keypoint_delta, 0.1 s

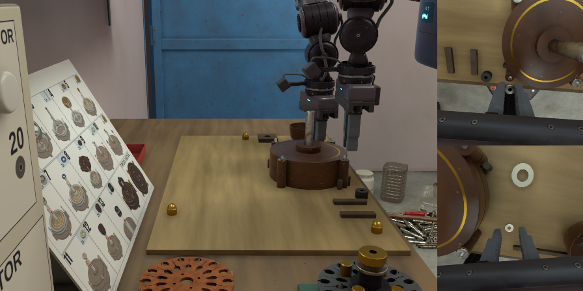R 228 329 1078, 0 100 0, -25 0 97, 28. L 257 271 894, 1 100 0, 1 0 100, 15. Base. Camera 1214, 0 29 96, 100 0 0

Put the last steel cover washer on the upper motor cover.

R500516498501500501501500501 L491507499501500495501500506 B500500500
